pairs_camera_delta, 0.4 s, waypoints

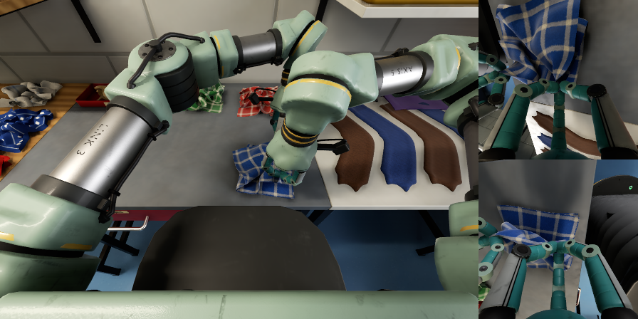R 101 34 432, 0 52 86, -53 72 -44, 0, tips 0 -8 143, 4 0 141, -5 4 143. L 122 -52 501, -3 82 57, -49 -51 71, 1, tips 0 11 144, 7 -2 141, -8 -2 142. Base. Head 0 52. Camera 1207, 0 -62 -79

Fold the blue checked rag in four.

R: position x=+4 y=+4 z=+4 rotation rx=+0.0 ry=+0.1 rz=-0.1 grip=+21 thumb thumb_x=+0 thumb_y=+20 thumb_z=-13 index index_x=-23 index_y=-11 index_z=-20 middle middle_x=+25 middle_y=-15 middle_z=-22 | L: position x=+3 y=+3 z=+4 rotation rx=+0.1 ry=+0.1 rz=-0.2 grip=+14 thumb thumb_x=+0 thumb_y=-20 thumb_z=-14 index index_x=-24 index_y=+12 index_z=-18 middle middle_x=+24 middle_y=+12 middle_z=-20 | base forward=+0 left=+1 turn_left=+0.0
